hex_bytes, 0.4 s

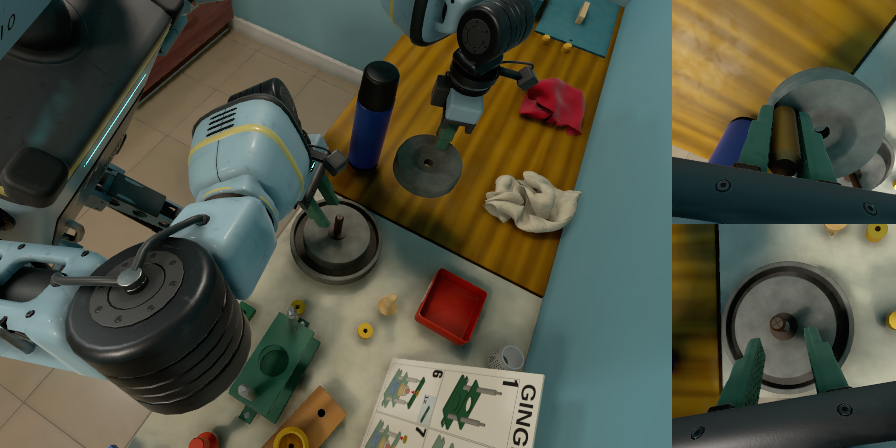R 26 549 328, 44 88 -16, -33 -1 -95, 37. L 227 496 455, 1 100 1, -20 1 -98, 20. Base. Camera 665, 7 87 48, 100 -8 0

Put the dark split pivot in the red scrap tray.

8317E2A10800800800AAC800800800800800800FFD800800800
